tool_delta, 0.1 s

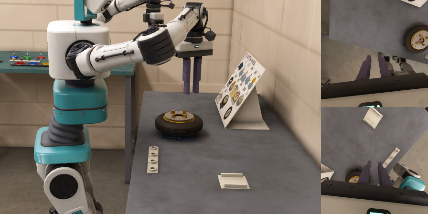R 113 377 1401, 1 100 1, -89 1 -45, 24. L -28 335 1956, 0 100 0, 40 0 -92, 24. Base. Camera 1486, 1 30 95, 100 -2 0

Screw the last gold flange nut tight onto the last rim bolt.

R550525476499501500500 L500500500500500500500 B500500500
